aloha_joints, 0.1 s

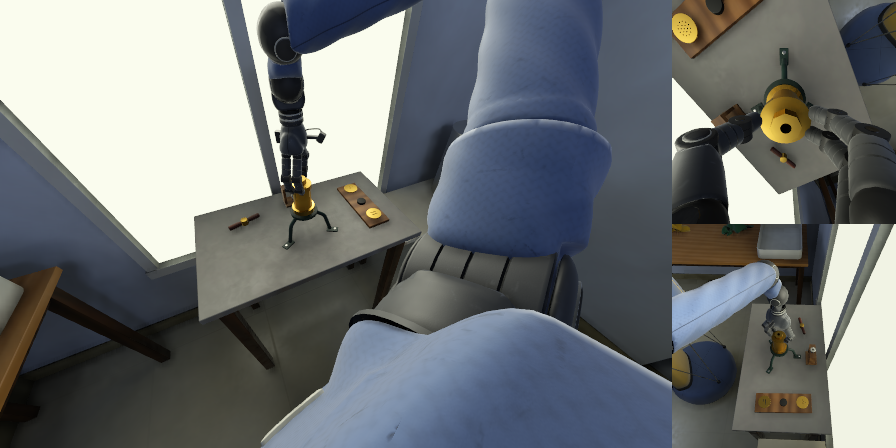R joints -24 129 24 126 -64 25 25, 581 -423 209, 0 0 -100, -55 84 0, 58, tips 0 -40 176, 15 41 177, -15 40 178. Torso joints 551. Base. Camera 109 -68 608, 47 -52 -71, -74 -67 0
[-0.414, 2.247, 0.425, 2.201, -1.120, 0.431, 0.434, 0.38, 0.000, -0.040, 0.176, 0.015, 0.041, 0.177, -0.015, 0.040, 0.178, 0.551, 0.000, 0.000, 0.000]

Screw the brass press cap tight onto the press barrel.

[-0.423, 2.227, 0.451, 2.204, -1.147, 0.427, 0.867, 0.28, 0.000, -0.016, 0.169, 0.015, 0.022, 0.174, -0.015, 0.021, 0.174, 0.550, 0.000, 0.000, 0.000]
